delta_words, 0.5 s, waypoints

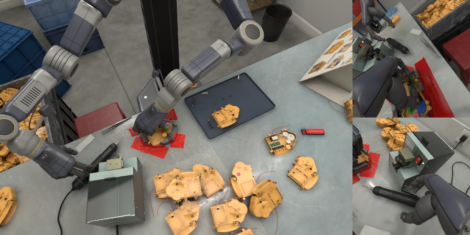R -338 656 235, 12 95 28, 73 10 -68, 60, tips 15 10 124, 23 84 125, 6 85 125, -10 40 66, -21 39 60. L -130 708 378, -4 100 2, 86 3 51, 19, tips 17 -23 106, 17 -71 108, 7 -44 67, -10 -41 60, -21 -40 54. Base. Camera 738, -4 86 51, 100 4 0

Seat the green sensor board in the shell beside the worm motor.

R right 0 tipaway 0 open 1t500500500i501501500m500500500r500500500l500500500 L down 6 tipaway 0 close 15t500498500i500502500m500500500r500500500l500500500 B500500500
